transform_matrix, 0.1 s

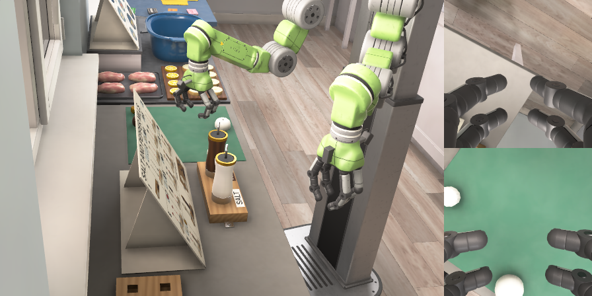R 448 -154 102, 0 0 -100, 55 -84 0, 48, tips 19 -32 130, 18 32 130, -18 32 130, -18 -32 131. L 384 502 229, 0 0 -100, -26 97 0, 21, tips 18 18 147, 18 -18 147, -18 -18 146, -18 18 147. Base. Camera 994 1253 887, -36 -78 -51, -92 37 8
right matrix: 0.836 0.548 0.002 0.448 0.548 -0.836 0.002 -0.154 0.002 -0.001 -1.000 0.102; gripper: 0.048; thumb: 0.019 -0.032 0.130; index: 0.018 0.032 0.130; middle: -0.018 0.032 0.130; ring: -0.018 -0.032 0.131
left matrix: -0.965 -0.262 -0.004 0.384 -0.262 0.965 0.001 0.502 0.004 0.002 -1.000 0.229; gripper: 0.021; thumb: 0.018 0.018 0.147; index: 0.018 -0.018 0.147; middle: -0.018 -0.018 0.146; ring: -0.018 0.018 0.147
base: 0.000 0.000 0.000

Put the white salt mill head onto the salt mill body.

right matrix: 0.763 0.646 -0.002 0.426 0.646 -0.763 0.000 -0.174 -0.001 -0.001 -1.000 0.077; gripper: 0.049; middle: -0.018 0.032 0.131
left matrix: -0.965 -0.262 -0.005 0.384 -0.262 0.965 0.001 0.502 0.005 0.002 -1.000 0.229; index: 0.018 -0.019 0.146; middle: -0.018 -0.017 0.146
